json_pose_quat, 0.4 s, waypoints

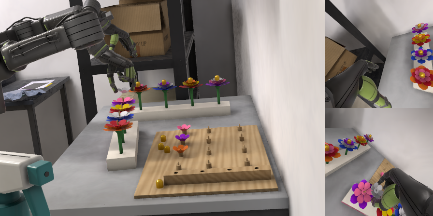R 468 -244 171, 1 0 -100, 82 -57 1, 26, tips 15 18 124, 15 73 126, 7 44 72, -10 41 64, -21 40 58. L 646 37 235, 0 0 -100, -100 0 0, 96, tips 15 12 123, 21 -106 124, 4 -106 125, -13 -107 122, -28 -104 102. Base. Camera -356 -1619 482, 56 79 -24, 80 -59 -10
{"right": {"position": [0.468, -0.244, 0.171], "rotation": [0.003, 0.887, 0.462, 0.003], "gripper": 0.026, "thumb": [0.015, 0.018, 0.124], "index": [0.015, 0.073, 0.126], "middle": [0.007, 0.044, 0.072], "ring": [-0.010, 0.041, 0.064], "little": [-0.021, 0.040, 0.058]}, "left": {"position": [0.646, 0.037, 0.235], "rotation": [0.000, 0.707, -0.707, -0.001], "gripper": 0.096, "thumb": [0.015, 0.012, 0.123], "index": [0.021, -0.106, 0.124], "middle": [0.004, -0.106, 0.125], "ring": [-0.013, -0.107, 0.122], "little": [-0.028, -0.104, 0.102]}, "base": [0.000, 0.000, 0.000]}

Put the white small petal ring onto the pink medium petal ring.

{"right": {"position": [0.470, -0.240, 0.171], "rotation": [0.001, 0.887, 0.462, 0.004], "gripper": 0.023, "thumb": [0.015, 0.020, 0.124], "index": [0.015, 0.072, 0.125], "middle": [0.007, 0.044, 0.073]}, "left": {"position": [0.646, 0.036, 0.236]}}
